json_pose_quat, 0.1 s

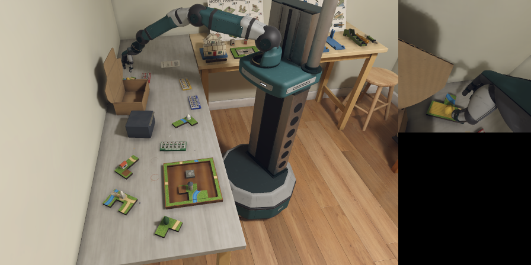R 541 -625 90, 24 8 -97, 29 -96 -1, 25, tips 15 19 125, 15 75 126, 6 44 74. Base. Camera 923 820 863, -38 -64 -67, -85 53 -3
{"arm": {"position": [0.541, -0.625, 0.090], "rotation": [0.023, -0.981, -0.143, -0.127], "gripper": 0.025, "thumb": [0.015, 0.019, 0.125], "index": [0.015, 0.075, 0.126], "middle": [0.006, 0.044, 0.074]}, "base": [0.000, 0.000, 0.000]}

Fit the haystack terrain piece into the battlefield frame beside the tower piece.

{"arm": {"position": [0.541, -0.625, 0.082], "rotation": [0.020, -0.981, -0.143, -0.129]}}
